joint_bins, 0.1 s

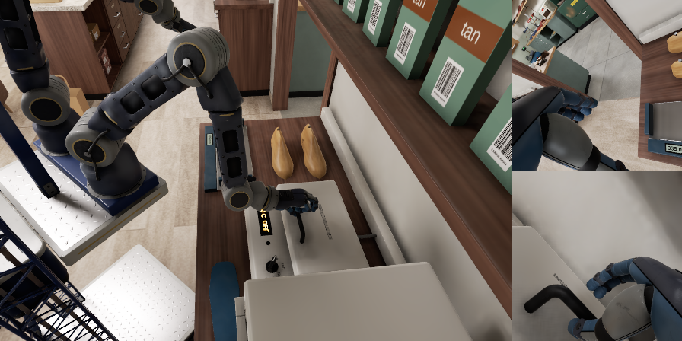R joints 54 46 -18 126 152 63 -163, 471 -603 1064, 35 -35 -87, 61 -62 49, 37, tips 13 14 104, 20 63 105, 5 63 105, -8 34 56. L joints -28 1 4 116 -34 35 55, 602 -59 1310, 0 0 -100, -100 0 0, 81, tips 13 10 103, 18 -89 104, 3 -89 105, -11 -90 102. Torso joints 713. Camera -30 -821 1747, 56 43 -71, 62 -78 1

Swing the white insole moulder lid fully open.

122 124 122 124 124 120 137 79 128 128 128 128 128 128 128 128 128 128 128 128 128 128 128 128 128 128 128 255 128 128 128 128 128 128 128 128 128 128 128 128 128
